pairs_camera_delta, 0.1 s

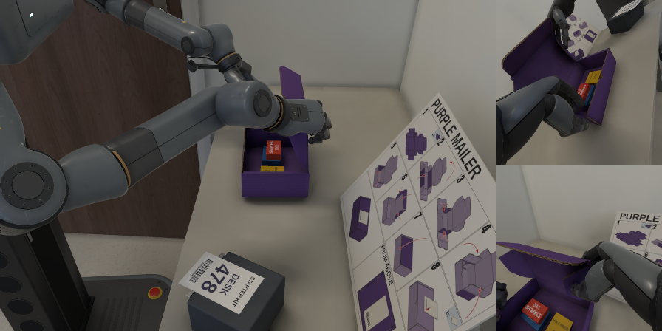R 110 -79 863, 6 27 96, 99 -15 -2, 23, tips 16 28 123, 25 67 124, 6 67 124, -14 64 121. L 1 -113 1063, 13 85 51, -68 -30 67, 24, tips 17 -27 123, 25 -68 125, 6 -66 124, -14 -68 121. Base. Camera 1394, -2 -81 -59

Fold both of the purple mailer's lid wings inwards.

R: position x=+4 y=+5 z=-5 grip=-3 thumb thumb_x=+0 thumb_y=+1 thumb_z=+0 index index_x=+0 index_y=-1 index_z=-1 middle middle_x=+0 middle_y=+0 middle_z=+0 ring ring_x=+0 ring_y=+0 ring_z=+0 | L: position x=-1 y=+12 z=+9 rotation rx=+0.0 ry=-1.3 rz=+1.6 grip=+12 thumb thumb_x=+0 thumb_y=+0 thumb_z=+0 index index_x=+0 index_y=+0 index_z=+0 middle middle_x=+0 middle_y=-23 middle_z=+6 ring ring_x=+0 ring_y=+0 ring_z=+0 | base forward=+0 left=+0 turn_left=+0.0
